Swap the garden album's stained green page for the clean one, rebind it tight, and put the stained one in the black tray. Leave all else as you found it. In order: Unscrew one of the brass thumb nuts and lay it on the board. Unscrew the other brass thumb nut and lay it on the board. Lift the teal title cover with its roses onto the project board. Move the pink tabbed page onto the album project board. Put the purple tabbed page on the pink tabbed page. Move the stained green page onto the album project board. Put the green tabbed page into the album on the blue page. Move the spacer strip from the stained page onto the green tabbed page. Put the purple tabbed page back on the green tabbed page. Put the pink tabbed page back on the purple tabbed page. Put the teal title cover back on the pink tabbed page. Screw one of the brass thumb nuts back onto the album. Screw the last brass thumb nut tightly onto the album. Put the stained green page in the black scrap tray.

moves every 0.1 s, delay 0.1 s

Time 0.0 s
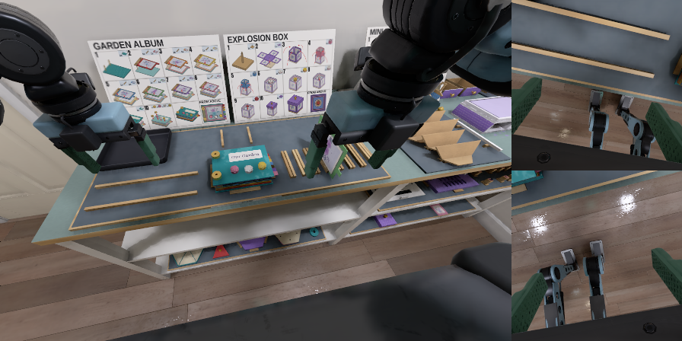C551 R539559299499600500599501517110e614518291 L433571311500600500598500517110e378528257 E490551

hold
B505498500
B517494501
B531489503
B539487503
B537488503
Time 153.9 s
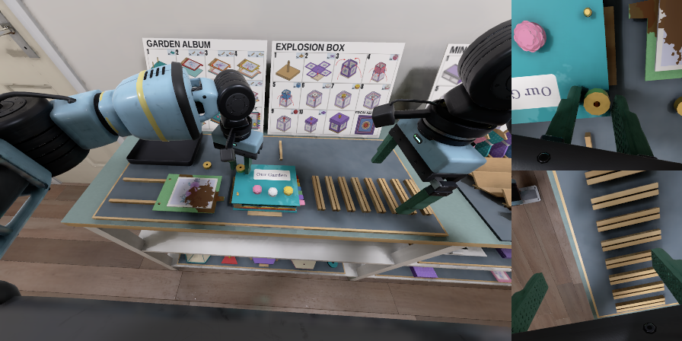C551 R568572300500600500506500600110e631536261 L491596329500600500403500526033e419542300 E503551

L500500500500441500500
L500500500500442500500
L500500500500442500500e500500500
L500500500500442501500
L500500500500442501500
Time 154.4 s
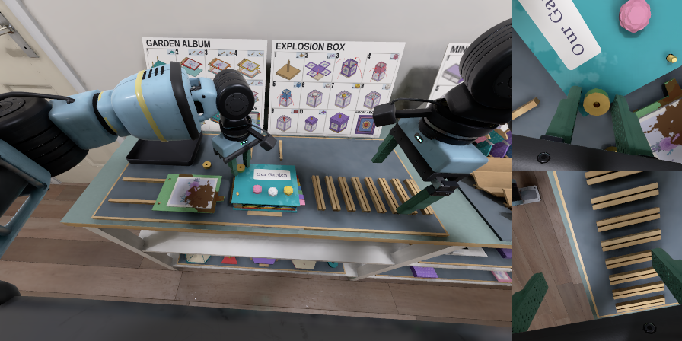C551 R568572300500600500506500600110e631536261 L491595329500600500434500425033e419542300 E503551

L500501500500442500500e500500500
L500500500500451500500
L500499500500473500500
hold
hold
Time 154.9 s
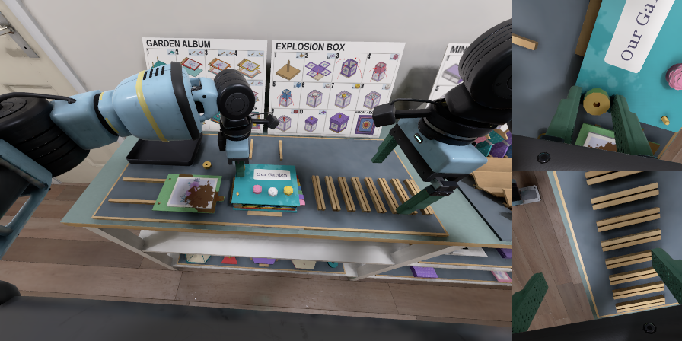C551 R568572300500600500506500600110e631536261 L491595329500600500507500400033e419542300 E503551

L500500500500476500500
L500500500500451500500e500500500
L500500500500443500500
L500500500500442500500
L500501500500442500500e500500500
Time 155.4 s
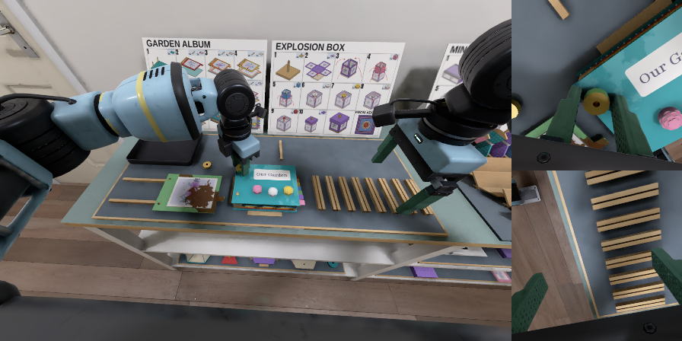C551 R568572300500600500506500600110e631536261 L491595329500600500569500428033e419542300 E503551

L500500500500442500500
L500499500500441500500
L500500500500441501500e500500500
L500500500500442501500
L500500500501442500500
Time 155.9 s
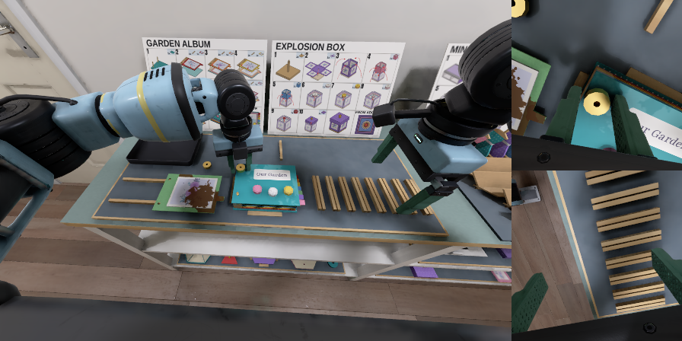C551 R568572300500600500506500600110e631536261 L491595329500600500595501530033e419543300 E503551

L500500500501442500500e500499500
L500500500500442500500
L500500500500442500500
L500500500500446500486
L500500500500466500500e500499500
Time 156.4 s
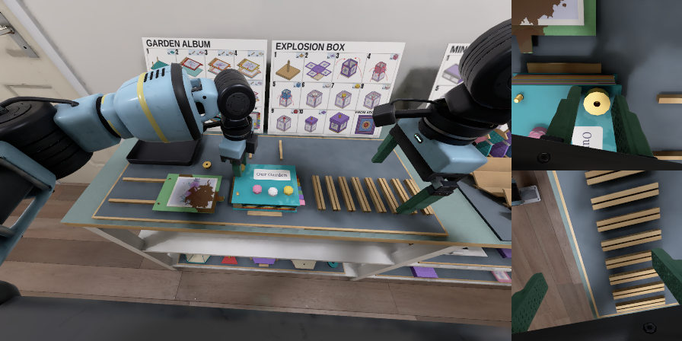C551 R568572300500600500506500600110e631536261 L491595329500600500527500596033e419544300 E503551

hold
hold
L500501500500500500500
hold
hold
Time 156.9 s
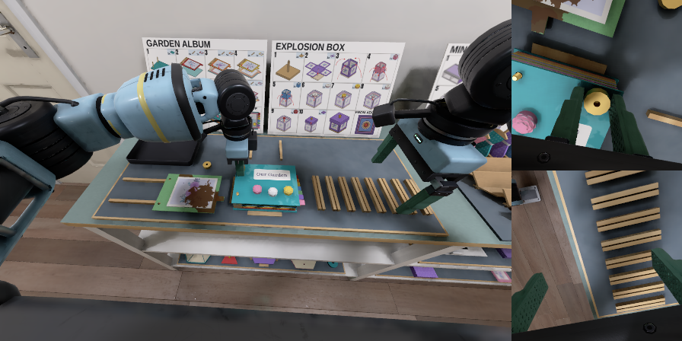C551 R568572300500600500506500600110e631536261 L491595329500600500497500600025e419544300 E503551

hold
L500500500500504500500
L500500500500525500493
L500500500500547500504
L500500500500556500500e500499500
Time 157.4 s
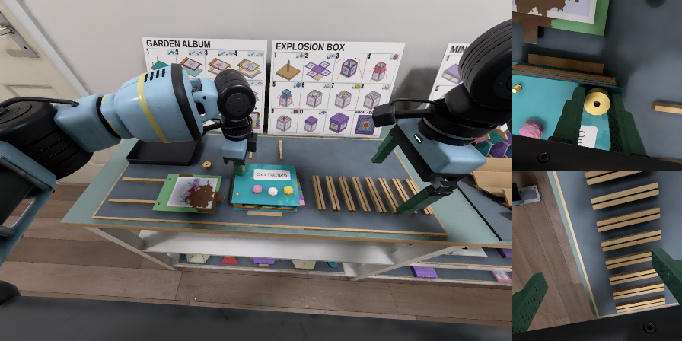C551 R568572300500600500506500600110e631536261 L491595329500600500523500597025e419544300 E503551

L500500500500558500500
L500500500500558500500e499497500
L500500500500558500500
L500500500499558500500
L500500500499558500500e500498500
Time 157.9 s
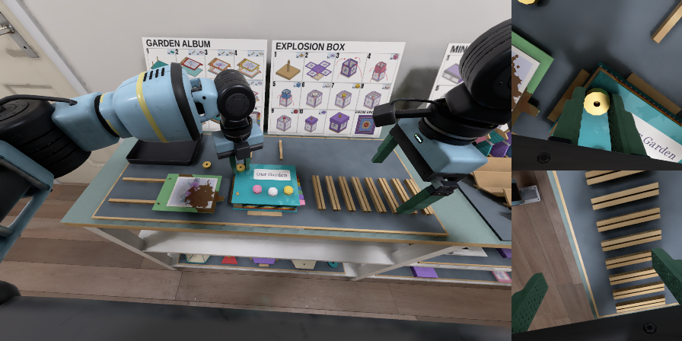C551 R568572300500600500506500600110e631536261 L491595329500600500597500524025e419543300 E503551

L500500500500558500500
L500500500500558500500
L500500500500558500500e500498500
L500500500500559500500
L500500500500559500500
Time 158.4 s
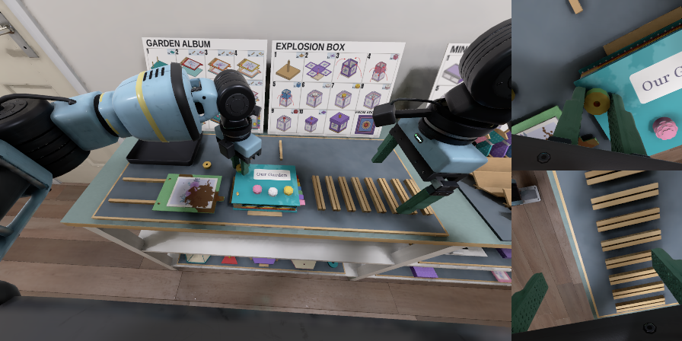C551 R568572300500600500506500600110e631536261 L491596329500600500565500424025e419543300 E503551

L500500500500558500500e500498500
L500500500499558500500
L500500500499558500500
L500500500500558500500e499498500
L500500500500558500500
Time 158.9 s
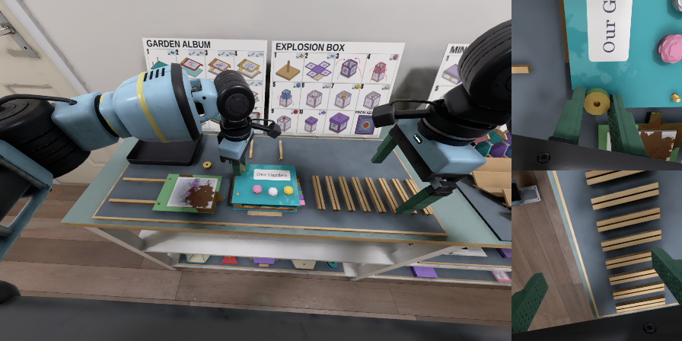C551 R568572300500600500506500600110e631536261 L491596329500600500461500408025e419543300 E503551

L500500500500559500500
L500500500500559500500e500499500
L500500500500558500500
L500500499500558500500
L500500499500558500500e500498500
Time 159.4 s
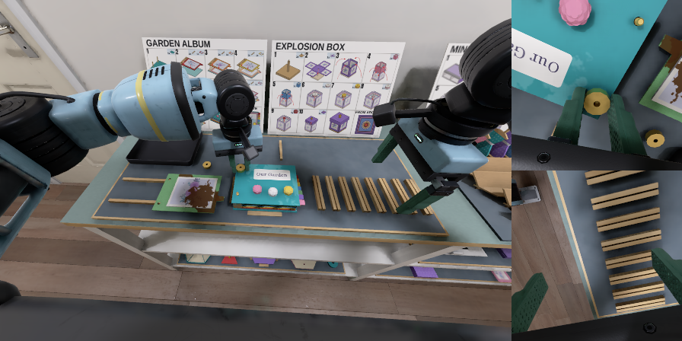C551 R568572300500600500506500600110e631536261 L491595329500600500401500483025e419542300 E503551

L500500500499558500500
L500500500499558500500
L500500500500554500500e500499500
L500500500500534500500
L500500500500512500510
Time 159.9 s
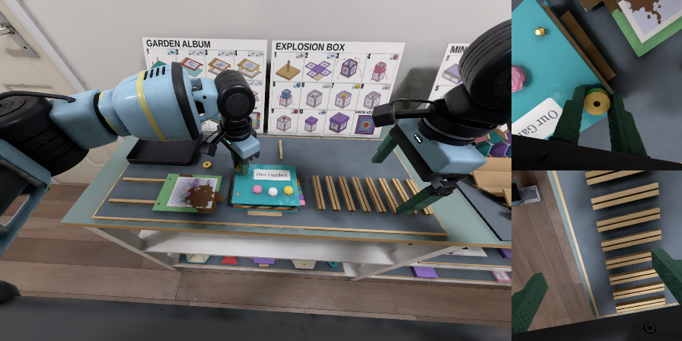C551 R568572300500600500506500600110e631536261 L491596329500600500439500579025e419542300 E503551

L500500500500502500508
hold
hold
L500500500500496500500
L500500500500476500500
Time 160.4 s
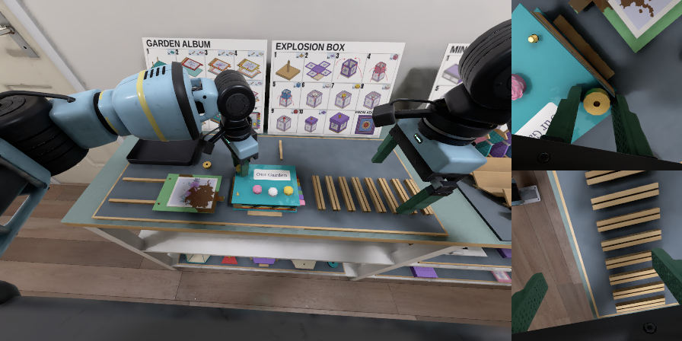C551 R568572300500600500506500600110e631536261 L491596329500600500447500585033e419541300 E503551

L500500500500454500500
L500500500500444500500e500499500
L500500500500443500500
L500500500501443500500
L500501500500442500500e499499500
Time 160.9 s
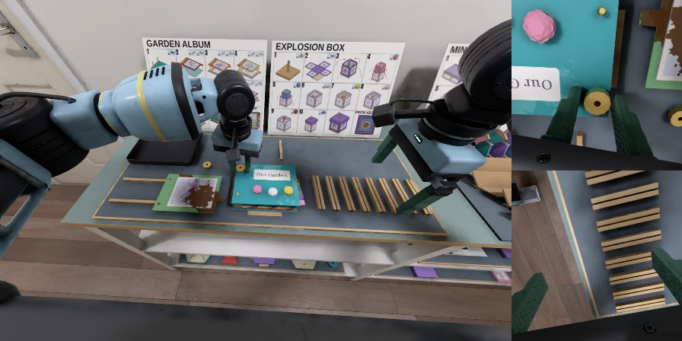C551 R568572300500600500506500600110e631536261 L491596329500600500401500512033e419542300 E503551

L500500500500442500500
L500499500500443501500
L500500500500443500500
L500501500500443500500e500499500
L499500500500443500500
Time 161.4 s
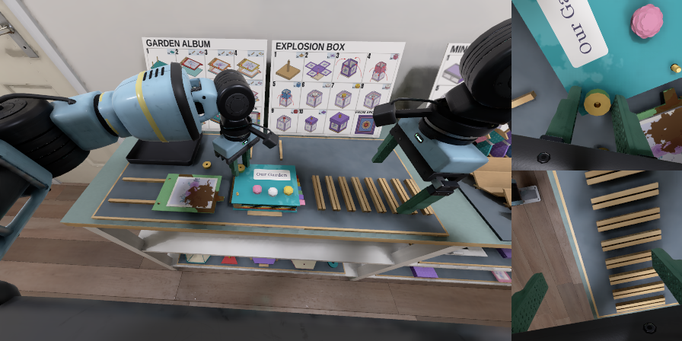C551 R568572300500600500506500600110e631536261 L491596329500600500444500417033e419542300 E503551

L500499500500446500481
L500501500500466500500
hold
hold
L500500500500504500500
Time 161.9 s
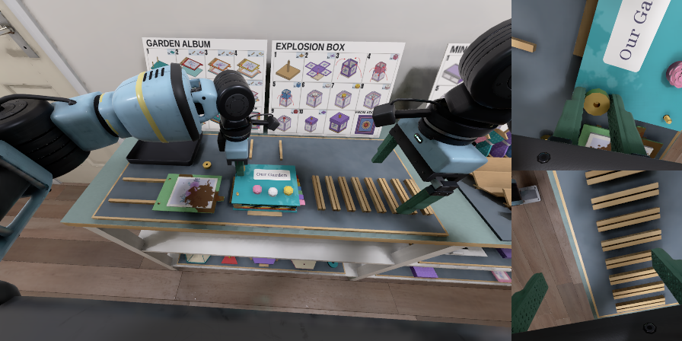C551 R568572300500600500506500600110e631536261 L491596329500600500503500400025e419543300 E503551

L500500500500524500500e500497500
L500500500500545500500
L500500500500554500500
L500500500500556500500e500498500
L500500501500557500500
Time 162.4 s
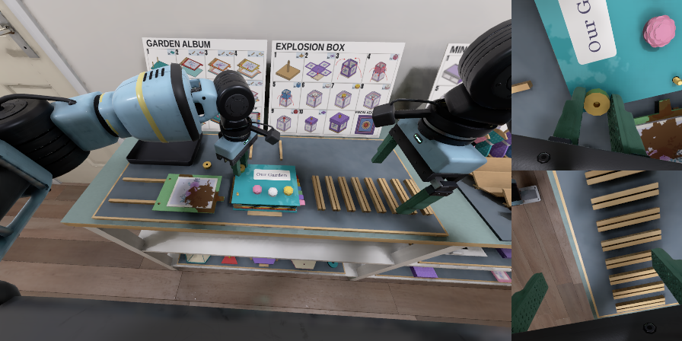C551 R568572300500600500506500600110e631536261 L491596329500600500440500420025e419543300 E503551

L500500501500556500500
L500500500500552500500
L500500500500547500500e500497500
L500500500500541500500
L500500500500536500500
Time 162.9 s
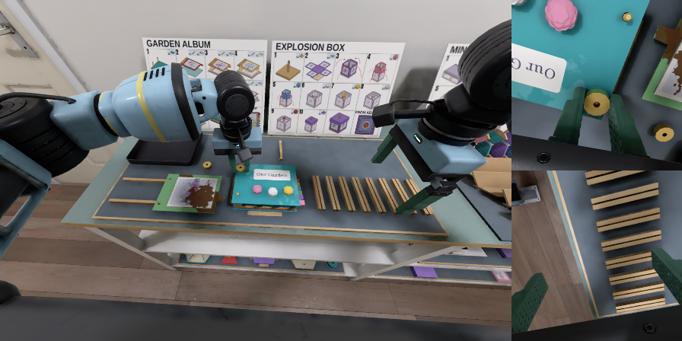C551 R568572300500600500506500600110e631537261 L491596329500600500400500504025e419542300 E503551

L500500500500531500500
L500500500500524500500
L500500500500514500500
hold
hold
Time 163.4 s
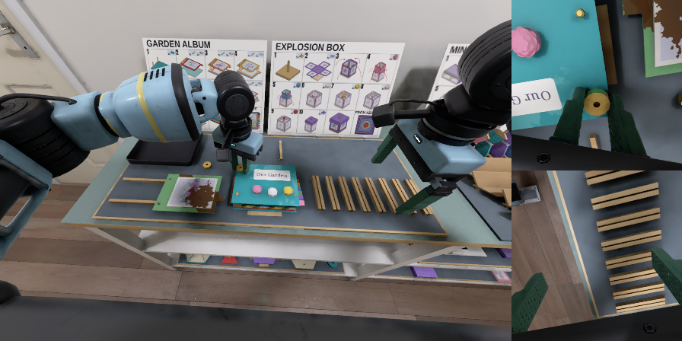C551 R568573300500600500506500600110e631537261 L491596329500600500410500544024e419542300 E503551

L500500500500501500513
hold
hold
hold
hold
L500496500
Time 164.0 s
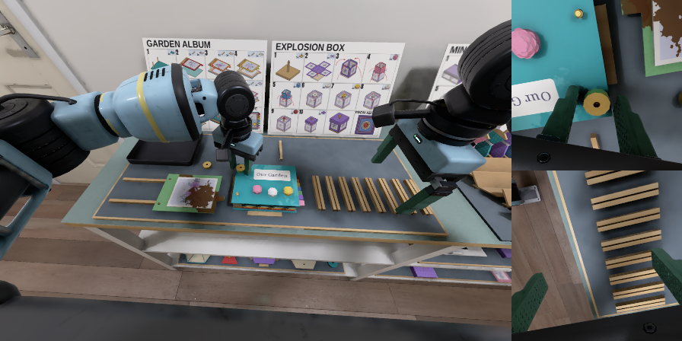C551 R568572300500600500506500600110e631536261 L491596329500600500411500545037e419542300 E503551

L500490500
L500485500
L499484500500498500500e499489500
L495489502500488500500e496490499
L491495504500475500500
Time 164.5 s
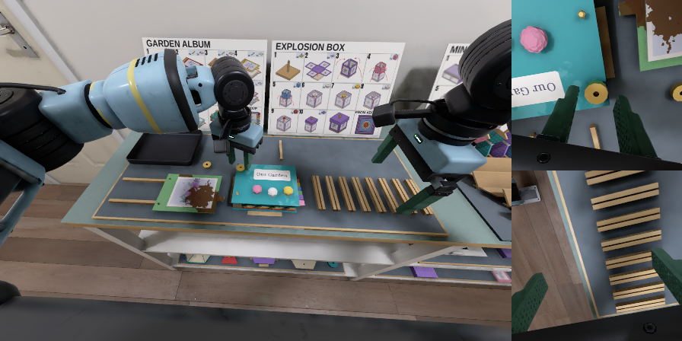C551 R568572300500600500506500600110e631536261 L491589329500600500409500542037e419539300 E503551

L485499506500460500500
L481502508500449500500
L479502509500444500500e486499496
L479501508500443500500e486497496
L479500509500443500500e487498496
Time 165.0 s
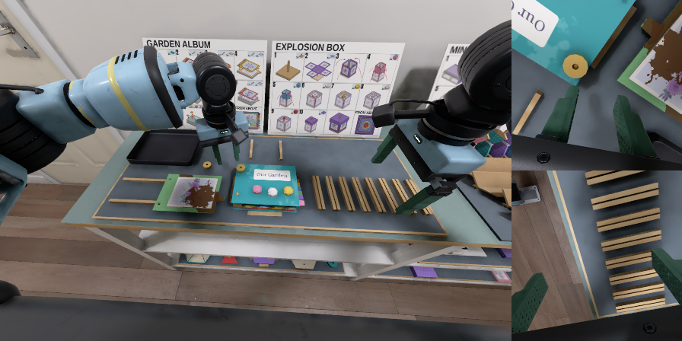C551 R568573300500600500506500600110e631536261 L481590333500600500409500458037e413539298 E503551

L479500509500443500500e488500496
L479499509500443500500e487499495
L479501508500443500500e489500496
L479504509500443500500e488502495
L480510509500445500500e490504496
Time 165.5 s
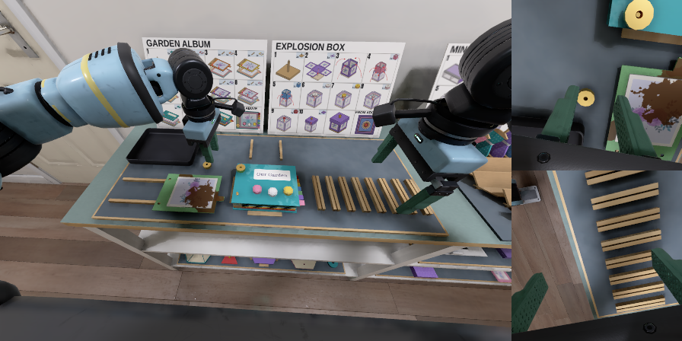C551 R568572300500600500506500600110e631536261 L470590338500600500495500400037e405538296 E503551

L483521507500455500500
L488527504500467500500
L494519502500482500500
hold
hold
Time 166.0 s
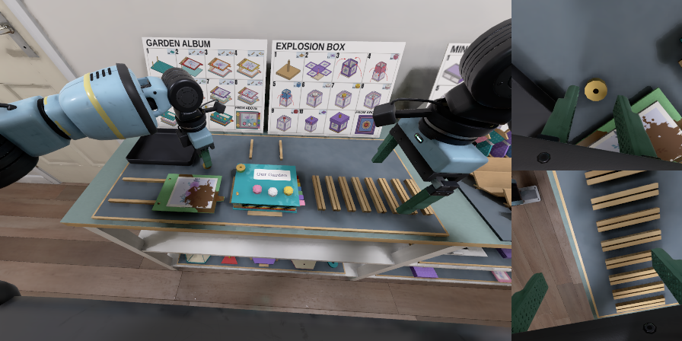C551 R568572300500600500506500600110e631536261 L463599341500600500555500416037e401542294 E503551

hold
L500505500
L499510500
L499512500
L500512500
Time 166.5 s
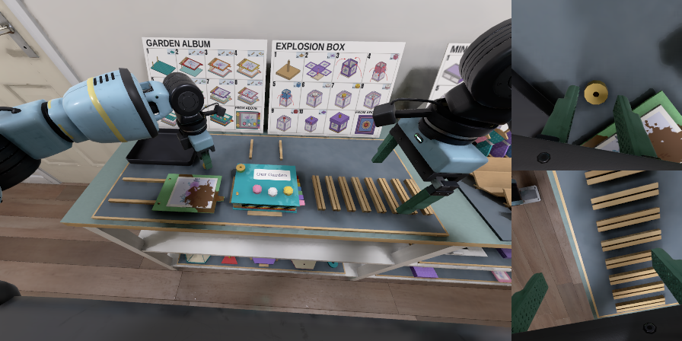C551 R568572300500600500506500600110e631536261 L463602341500600500554500416037e401544294 E503551

L500510500
L500507500
L500504500
hold
hold
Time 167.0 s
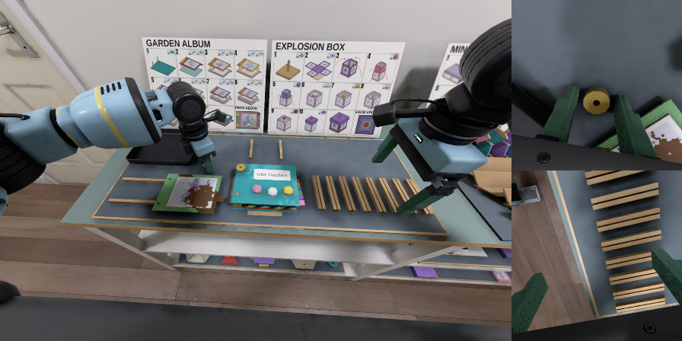C551 R568572300500600500506500600110e631536261 L463606341500600500554500416037e401546293 E503551

L500500500500500500476
hold
hold
hold
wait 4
L500492500
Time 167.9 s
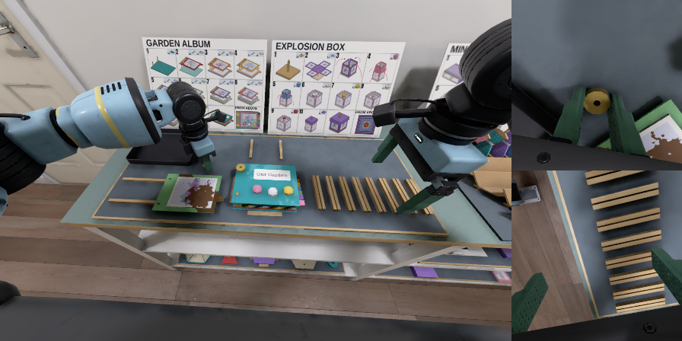C551 R568572300500600500506500600110e631536261 L463606341500600500554500416025e401546293 E503551

L500484500
R500500500 L500477500e499486500
L501473499499498500500
L504472495499489500500
L507476490500478501500
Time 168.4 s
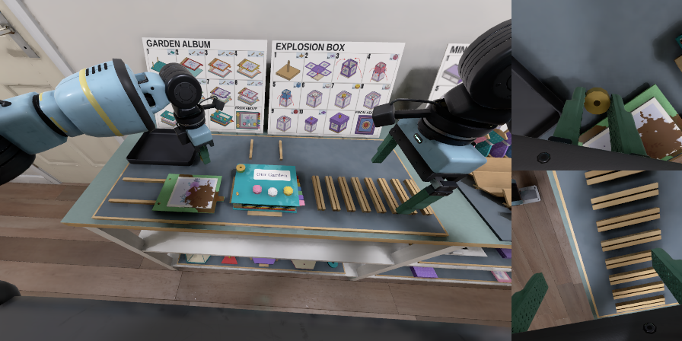C551 R568572300500600500506500600110e631536261 L463595340500600500557500418025e401541294 E503551

L511485484500466501500
L514495479500457500500e502496501
L515500478500453500500e502497501
L516500478500452500500e502498501
L516500477500452499500e502499501
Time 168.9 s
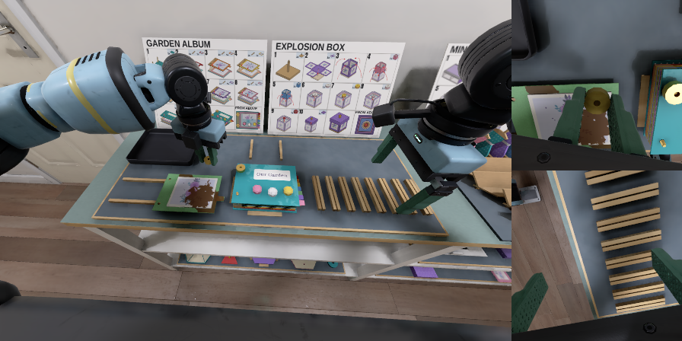C551 R568572300500600500506500600110e631536261 L470590330499600500597501477025e401538294 E503551

L516499477500452499500e502500501
L515500478500452500500e505498502
L515500478500452500500
L516500478500451500500
L516500477500451500500
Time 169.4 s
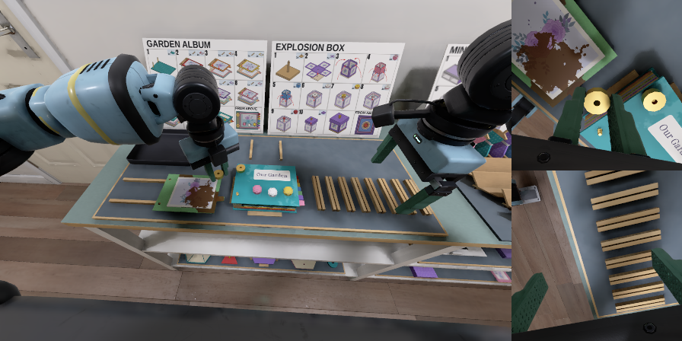C551 R568573300500600500506500600110e631536261 L478590318500600500577500563025e404537295 E503551

L514502480500457500500e507497503
L510506485500466500500
L506506490500478500500
hold
L501500499499498499500
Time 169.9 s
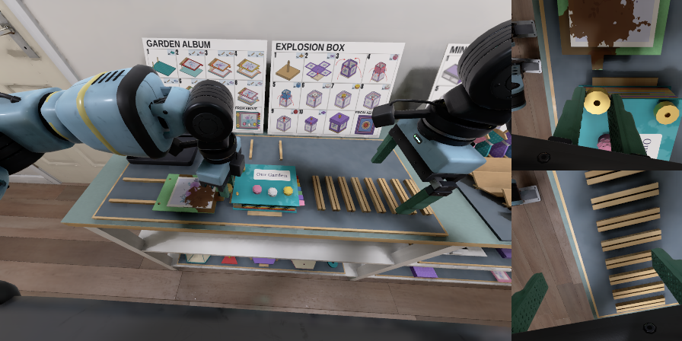C551 R568573300500600500506500600110e631536261 L484592309500600500526500597025e408537297 E503551

hold
L500500500500500500500
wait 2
L506500500500498500500
L511501500500496500500
L513502500500496500500
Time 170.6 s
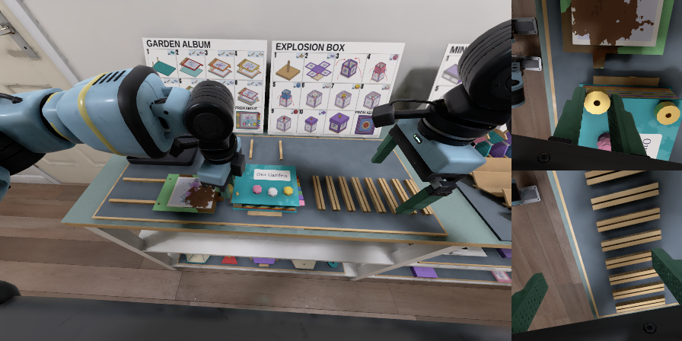C551 R568572300500600500506500600110e631536261 L485592309500600500524500597025e409538297 E503551

L512502500500496500500
L507503500
L502505500
L500506500
L500507500
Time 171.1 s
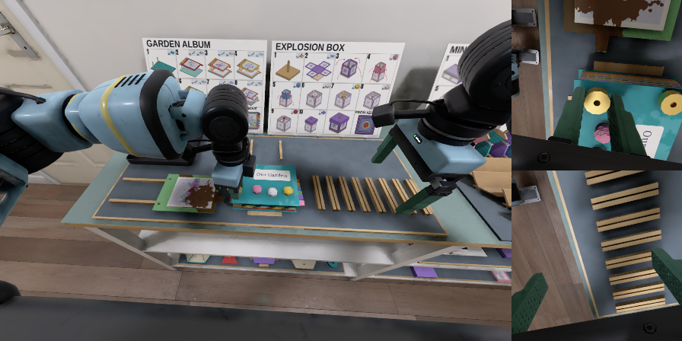C551 R568573300500600500506500600110e631536261 L490593309500600500519500598025e413539298 E503551

hold
hold
hold
L500502500500525500500
L500502500500549500500e499499500
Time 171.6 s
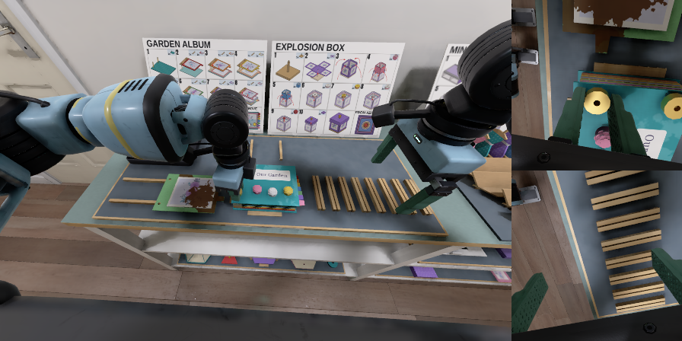C551 R568572300500600500506500600110e631537261 L490595309500600500524500597025e413540298 E503551

L500502501500558500500
L500502501500559500500
L500502501500559500500e500500500
L500502501500559500500
L500502501500559500500
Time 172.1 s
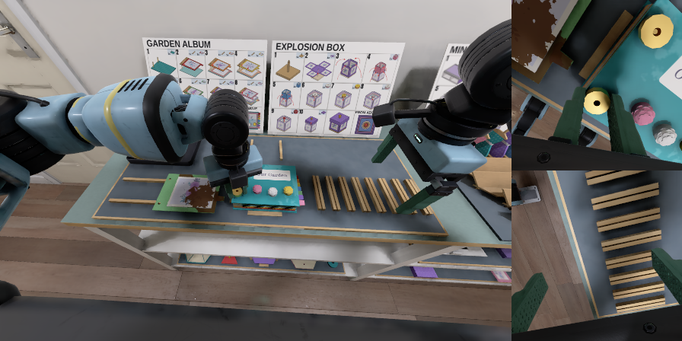C551 R568572300500600500506500600110e631536261 L490595309500600500597500524025e413539299 E503551

L501502501500559499500e500500500
L501502501500560500500
L501502501500560500500
L501502501500559499500e501501500
L501502501500559500500
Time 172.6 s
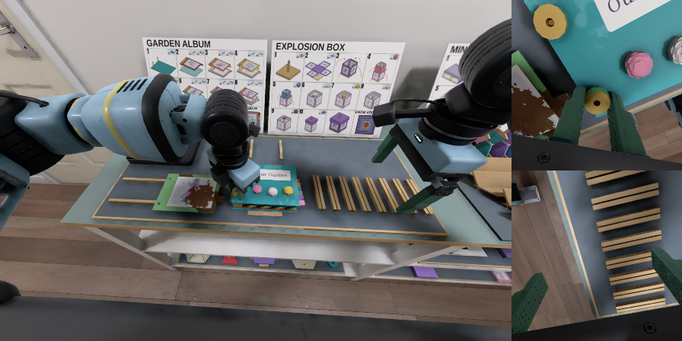C551 R568572300500600500506500600110e631536261 L490595309500600500564500423025e413540298 E503551

L502502501500559500500
L502502501499559500500e500500500
L502502500499559499500
L502502500500559499500
L502502500500560500500e500500500
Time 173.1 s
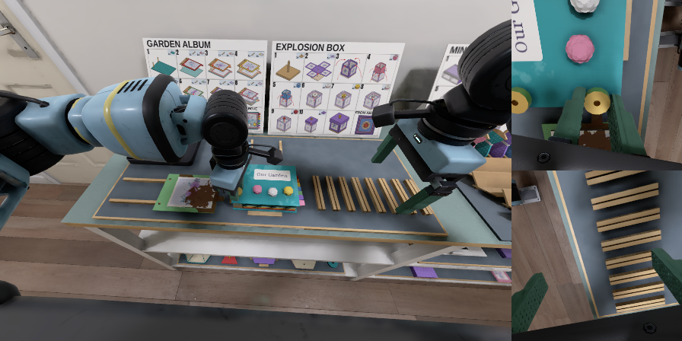C551 R568572300500600500506500600110e631536261 L490595309500600500460500408025e413540298 E503551

L502502500499560500500
L501502500499559500500
L501502500500559500500e499501500
L501502499500559500500
L501502499499559500500
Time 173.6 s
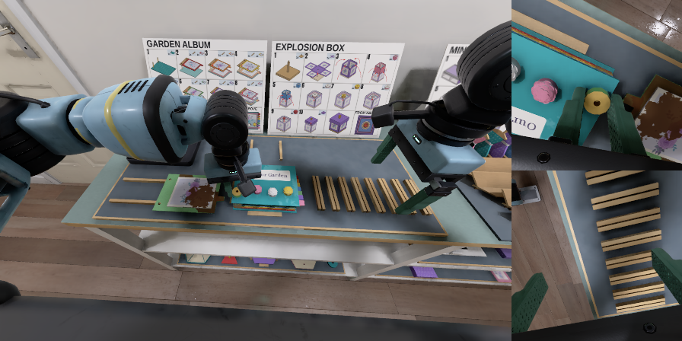C551 R568573300500600500506500600110e631537261 L490595309500600500400500495025e413540298 E503551

L501502499499560500500e499500500
L501502499500560500500
L500502500500559500500
L500502500499555500500e500500500
L500502500499535500500
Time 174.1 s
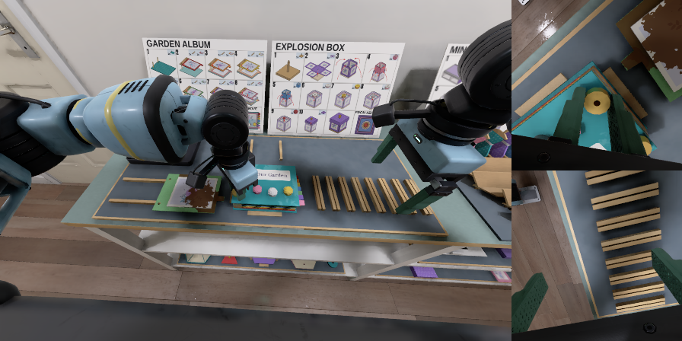C551 R568572300500600500506500600110e631536261 L490595309500600500451500587025e413540298 E503551

hold
L500502500500502500500
hold
hold
L500500500
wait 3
L500500500500500500510
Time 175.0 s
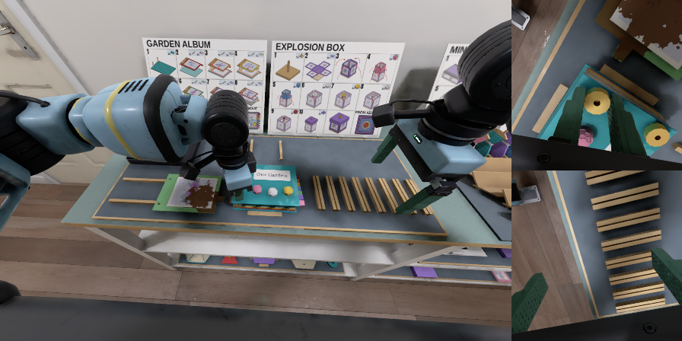C551 R568572300500600500506500600110e631537261 L490595309500600500470500595025e413540298 E503551

L500500500500500500508
hold
hold
L500500500500491500500
L500501500500468500500
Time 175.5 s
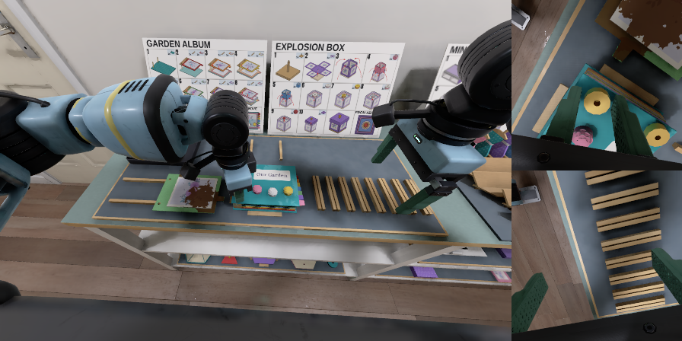C551 R568572300500600500506500600110e631536261 L490595309500600500470500595033e413540298 E503551

L500502500500450500500
L500501500500443500500e500499500
L500500500500442500500
L500499501500442500500
L500500500500442500500e500499500
